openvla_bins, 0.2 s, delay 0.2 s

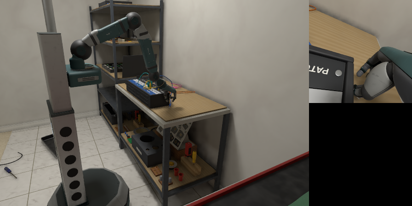R 114 -19 1468, 3 84 54, 100 -5 3, 13, tips 15 27 124, 15 66 126, 6 44 74. Base. Camera 1339, 0 -94 -35

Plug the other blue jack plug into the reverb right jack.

128 135 131 128 128 128 36 128 128 128 128 128 128 128 128 128 128 128 128
